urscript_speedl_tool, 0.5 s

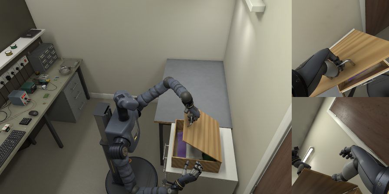R 212 1228 730, 43 -27 86, 57 -66 -49, 73, tips 15 3 125, 21 91 125, 4 91 125, -13 91 122, -27 93 108. L 241 1166 1022, -27 96 6, -94 -28 18, 0, tips 15 -44 122, 21 -50 126, 5 -47 123, -13 -47 122, -27 -55 109. Base. Camera 1517, -4 67 74, 100 7 0

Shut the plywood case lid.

speedl(in_tool([0.000, 0.000, 0.000, 0.00, 0.00, 0.00]), a=5) # right
rq_move(62) # right
set_thumb([0.000, 0.000, 0.000]) # right
set_index([0.000, 0.000, 0.000]) # right
set_middle([0.000, 0.000, 0.000]) # right
set_ring([0.000, 0.000, 0.000]) # right
set_little([0.000, 0.000, 0.000]) # right
speedl(in_tool([0.000, 0.036, 0.087, 0.13, 0.00, 0.00]), a=5) # left
rq_move(254) # left
set_thumb([0.000, 0.000, 0.000]) # left
set_index([0.000, 0.000, 0.000]) # left
set_middle([0.000, 0.000, 0.000]) # left
set_ring([0.000, 0.000, 0.000]) # left
set_little([0.000, 0.000, 0.000]) # left
set_base([0.000, 0.000, 0.000])
